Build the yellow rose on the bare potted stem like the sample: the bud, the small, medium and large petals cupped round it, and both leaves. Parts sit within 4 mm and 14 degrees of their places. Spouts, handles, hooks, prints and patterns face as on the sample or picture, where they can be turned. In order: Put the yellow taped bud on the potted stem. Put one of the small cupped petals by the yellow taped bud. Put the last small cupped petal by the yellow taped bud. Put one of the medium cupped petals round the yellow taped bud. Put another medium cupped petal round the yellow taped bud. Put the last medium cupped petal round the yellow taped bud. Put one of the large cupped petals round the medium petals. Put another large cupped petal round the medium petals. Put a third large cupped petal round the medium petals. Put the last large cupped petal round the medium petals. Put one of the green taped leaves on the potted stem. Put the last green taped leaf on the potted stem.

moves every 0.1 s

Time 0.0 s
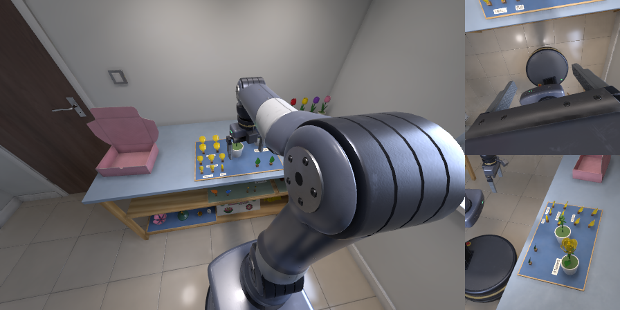C545 R517605354500600499595500532110e530529273

hold
B504500498
B514499494
B527498489
R500501503 B540497484
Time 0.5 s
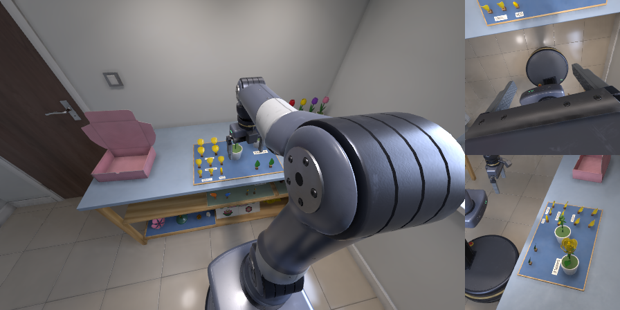C545 R516605354500600499595500532110e531529271

B550496480
B558495477
B560495476
B560495476
B557495476
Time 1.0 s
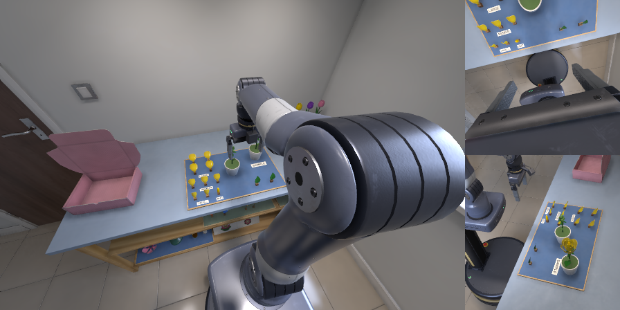C545 R517605354500600499595500532110e531529270

B552496478
B543497482
B532498487
B518499493
hold
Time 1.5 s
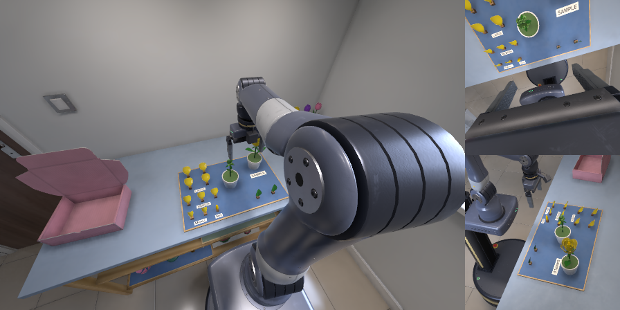C545 R517605354500600499595500532110e531529272

hold
hold
hold
hold
hold
hold
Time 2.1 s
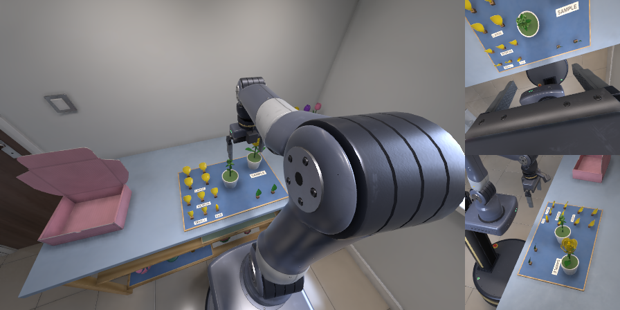C545 R517605354500600499595500532110e530529273

R500501499500500500460
R499504499500500500460
R496510498500500500460
R492518496500500500460
R486529493500500500460
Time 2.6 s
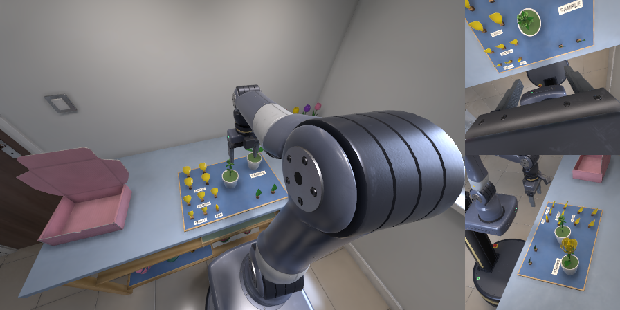C545 R514611353501600499595500532078e530529273

R481539491500500500460
R477547489500500500460
R474552488500500501460
R473555488
R473556487
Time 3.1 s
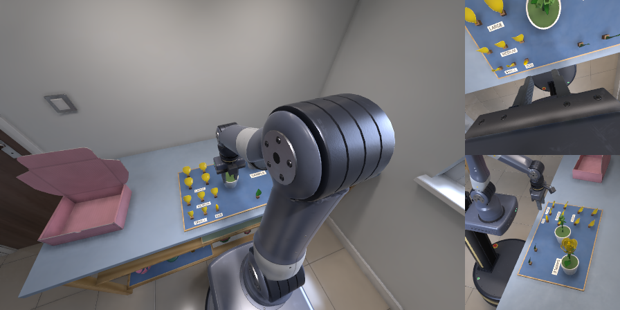C545 R500639346501600499595500533033e526530282

R474555487
R474556488
R476554489
R479552490
R485546493
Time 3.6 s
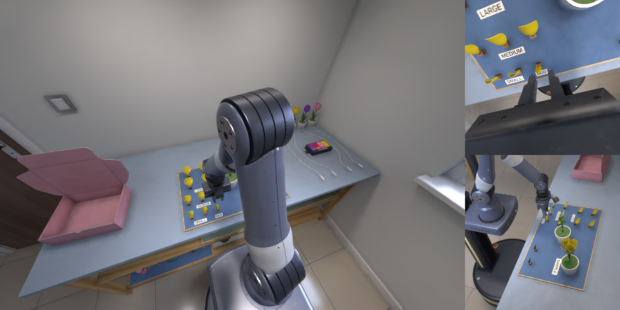C545 R488669340501600499595500533024e512537301

R491538495
R496528498
R499519499
R501511500
R501505500
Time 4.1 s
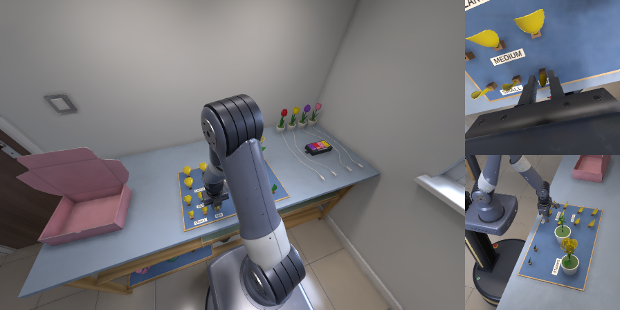C545 R486681339500600499595500533024e504544312

R501501500
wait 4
R501499499
hold
hold
hold
R501500500500501500497
R501501500500501500497
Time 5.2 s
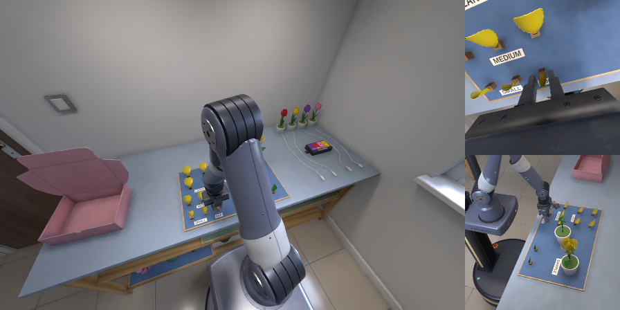C545 R486681339500600499595500532022e504544312

R501501500500500500497
hold
R500500499500500500497
hold
R501499500500500500497
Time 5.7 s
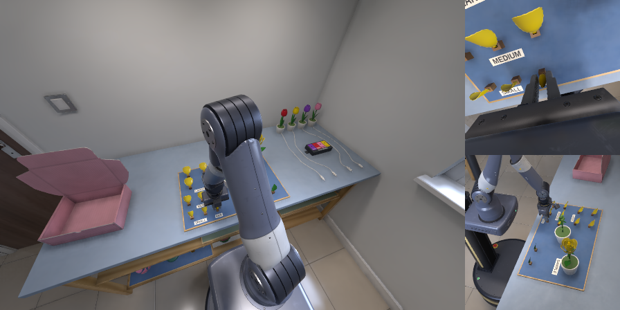C545 R486682339500600499595500532016e503544313

R501499500
R500500500500500500497
R500500500
R501498500501500500497
R501495500501500500497
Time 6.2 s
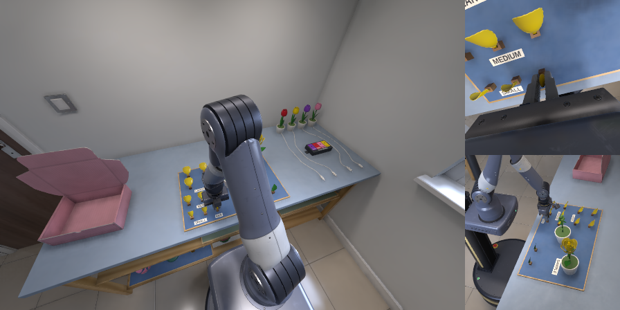C545 R486681339501600499595500532012e504544312

R501487500
R501478502500500500497
R504467508
R507458514
R510452521
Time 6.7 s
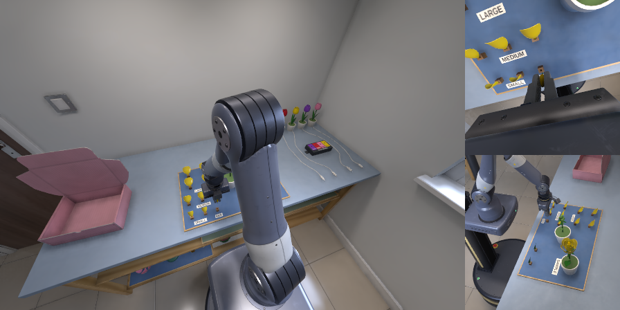C545 R487667343501600500595499532009e511537303

R512448526
R512447528
R512446529
R513448530
R514450532500499500500
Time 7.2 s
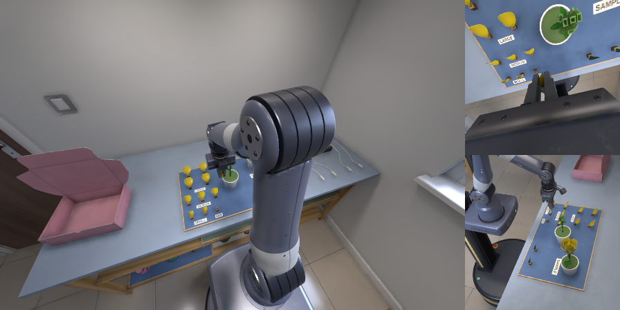C545 R493638358500600500595500532009e521533293

R515456536
R515466537
R514485535
R512501531
R508512519
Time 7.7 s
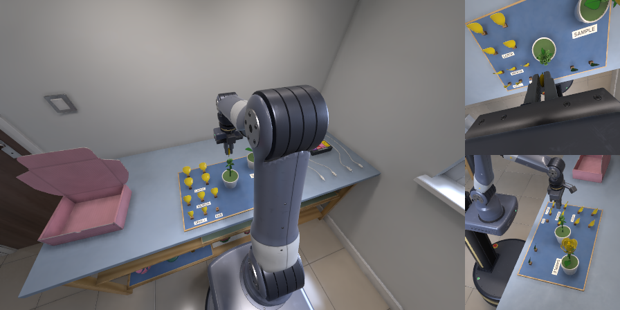C545 R501625377500600499595500533009e522535301

R504514508
R501510501
R500505500
hold
hold
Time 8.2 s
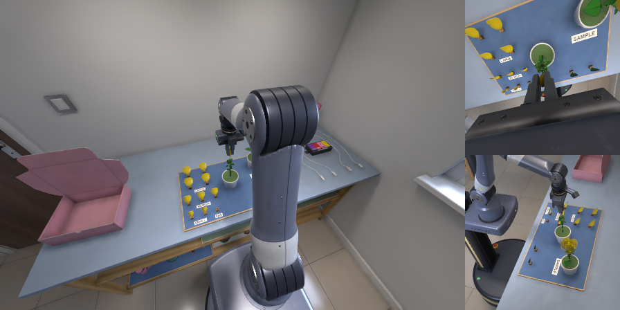C545 R501629379500600500595500533009e522536304

hold
R501501499
R501502499
R500503499501500500500
R500503499
R500504499
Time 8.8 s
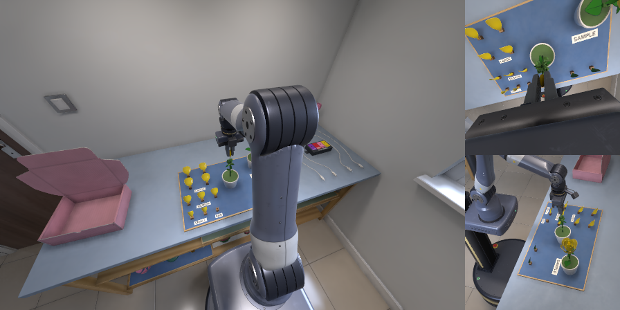C545 R501631379500600500594500533009e522536304

R501504499
R501505499
R501506500
R501506500
R501506499
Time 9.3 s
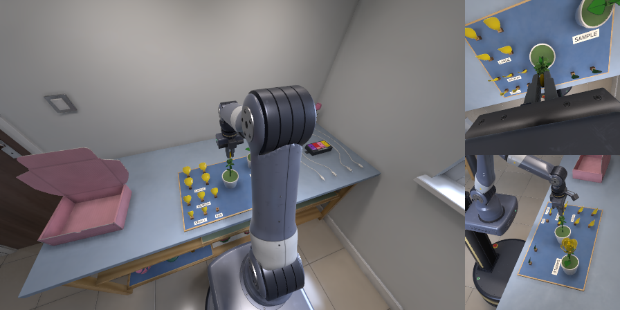C545 R501633379500600501594500533009e521537305

R501505499
R501505499
hold
hold
hold
R501501500499500500510
